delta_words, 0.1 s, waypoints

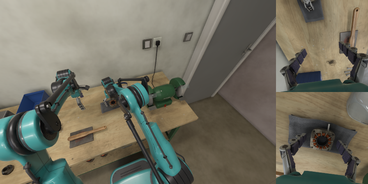R -219 808 566, 0 100 0, 91 0 42, 102. L -401 662 465, 0 100 0, 40 -1 -92, 110. Camera 837, 0 76 65, 100 0 0

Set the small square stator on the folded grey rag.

R up 50 close 1 L near 1 tipaway 0
